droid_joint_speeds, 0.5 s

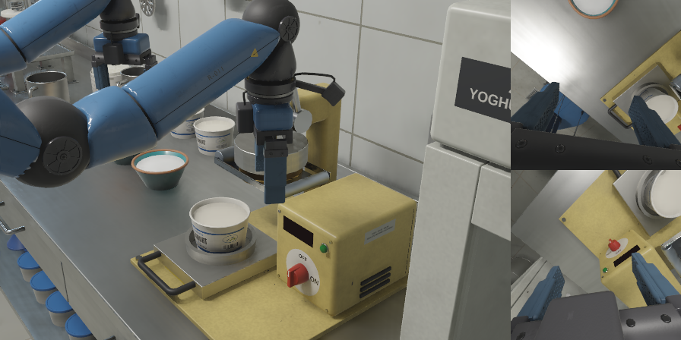R joints 0 48 64 0 -112 -149, 683 -216 266, 0 0 -100, 52 86 0, 94. L joints 0 47 68 0 -113 -145, 679 216 275, 3 0 -100, 58 -82 2, 94. Torso joints 825. Camera 193 -811 652, 55 71 -44, 79 -62 0

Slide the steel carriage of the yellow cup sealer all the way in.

[0.00, -0.02, 0.02, 0.00, 0.01, 0.00, 0.00, 0.00, -0.02, 0.02, 0.00, 0.01, 0.00, 0.00, -0.040]
